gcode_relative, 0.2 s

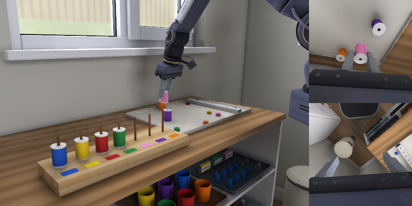R 377 -9 292, 0 0 -100, 0 100 0, 110. L 437 550 99, 19 18 -97, -70 72 -1, 30. Base. Camera -527 665 289, 97 -8 -23, -8 -100 0

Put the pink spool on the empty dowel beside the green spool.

T2 G91 G1 X-38.4 Y23.6 Z13.0 A0.4 B0.2 C4.3 S26.0
